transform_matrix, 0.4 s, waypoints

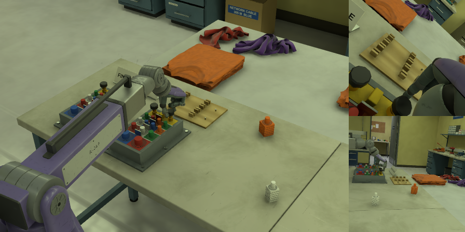R 634 355 102, -2 0 -100, 93 37 -2, 11, tips 14 26 123, 15 69 123, 6 35 80, -8 30 75, -18 32 65. Base. Camera -58 -935 1115, 39 72 -58, 87 -50 -3
matrix: -0.373 0.928 -0.017 0.634 0.928 0.373 -0.001 0.355 0.005 -0.016 -1.000 0.102; gripper: 0.011; thumb: 0.014 0.026 0.123; index: 0.015 0.069 0.123; middle: 0.006 0.035 0.080; ring: -0.008 0.030 0.075; little: -0.018 0.032 0.065
base: 0.000 0.000 0.000

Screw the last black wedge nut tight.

matrix: -0.372 0.928 -0.012 0.634 0.928 0.372 -0.009 0.356 -0.004 -0.015 -1.000 0.102; gripper: 0.009; thumb: -0.002 0.029 0.122; index: 0.031 0.066 0.123; middle: 0.006 0.034 0.079; little: -0.017 0.032 0.064
